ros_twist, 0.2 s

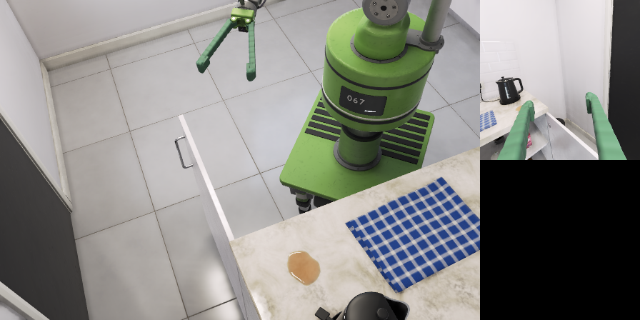R 385 -377 1163, 97 14 -18, 15 -99 3, 129. Camera 1267 141 2095, -52 -30 -80, -41 91 -8

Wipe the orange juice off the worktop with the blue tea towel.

twist: {linear: {x: 0.165, y: 0.163, z: -0.048}, angular: {x: -0.08, y: 0.23, z: 0.22}}
gripper: {position: 0.126}
